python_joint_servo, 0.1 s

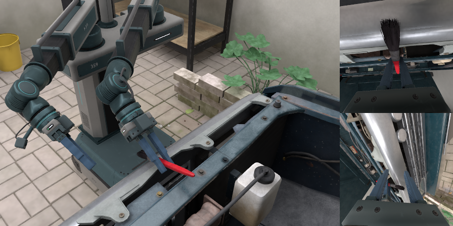R joints 49 60 60 51 -69 -130, 581 -512 899, 78 21 -59, -62 40 -68, 44. L joints -49 159 169 -48 -57 64, 723 -383 904, 82 0 -57, 0 100 0, 16. Torso joints 551. Camera 1111 -755 1497, -56 55 -62, 70 71 0
right.servo_j([0.847, 0.060, 0.060, 0.887, -1.199, -2.277])
right.gripper.move(0.044)
left.servo_j([-0.859, 0.159, 0.169, -0.831, -1.001, 1.118])
left.gripper.move(0.016)
torso.move(0.551)

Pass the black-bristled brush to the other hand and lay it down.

left.servo_j([-0.842, 0.164, 0.174, -0.748, -1.024, 1.064])
left.gripper.move(0.000)
